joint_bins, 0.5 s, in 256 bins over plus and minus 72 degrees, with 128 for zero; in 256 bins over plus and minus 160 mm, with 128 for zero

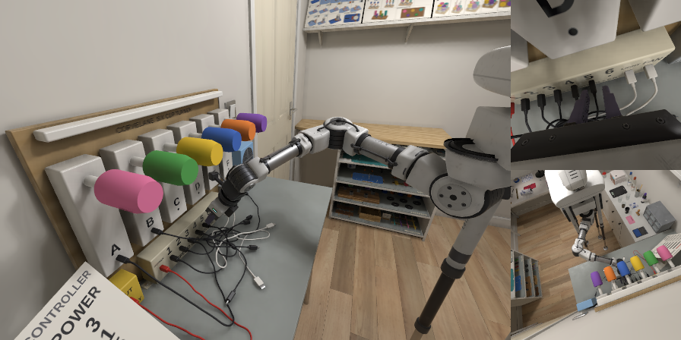R joints 37 100 -102 96 64 -63 74, 896 82 911, 59 -4 -81, -7 -100 0, 25. Torso joints 629. Base. Camera 503 604 1391, 36 -83 -43, -92 -39 -2

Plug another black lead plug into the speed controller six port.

123 132 127 134 124 93 178 65 128 128 128 128
